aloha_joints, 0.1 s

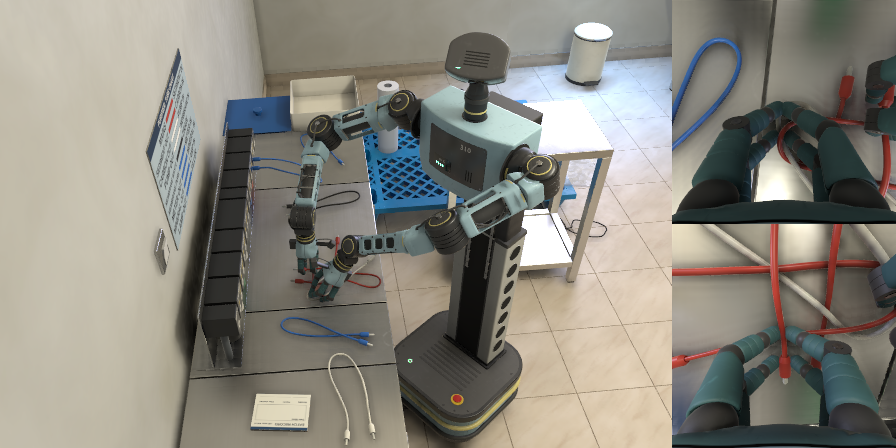R joints 55 54 -82 91 68 -71 -3, 459 -281 894, 0 0 -100, 74 68 0, 1, tips 19 -10 131, 19 8 131, -19 14 130, -19 -12 130. L joints 71 -15 -119 54 -129 38 -24, 512 -178 896, 48 -32 -82, -56 -83 0, 0, tips 19 4 132, 19 -6 133, -19 -12 132, -19 6 132. Torso joints 839. Base. Camera 1260 871 2325, -47 -58 -67, -75 66 -6
[1.236, -0.270, -2.083, 0.939, -2.253, 0.666, -0.427, 0.00, 0.019, 0.004, 0.132, 0.019, -0.006, 0.133, -0.019, -0.012, 0.132, -0.019, 0.006, 0.132, 0.963, 0.938, -1.426, 1.594, 1.195, -1.240, -0.048, 0.01, 0.019, -0.010, 0.131, 0.019, 0.008, 0.131, -0.019, 0.014, 0.130, -0.019, -0.012, 0.130, 0.839, 0.000, 0.000, 0.000]

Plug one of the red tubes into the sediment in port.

[1.225, -0.276, -2.086, 0.920, -2.254, 0.654, -0.430, 0.00, 0.019, -0.013, 0.123, 0.019, 0.019, 0.119, -0.019, 0.013, 0.120, -0.019, -0.017, 0.119, 1.010, 1.098, -1.379, 1.807, 1.246, -1.331, -0.056, 0.00, 0.018, 0.006, 0.124, 0.019, -0.013, 0.121, -0.019, -0.003, 0.123, -0.019, 0.005, 0.123, 0.838, 0.000, 0.000, 0.000]
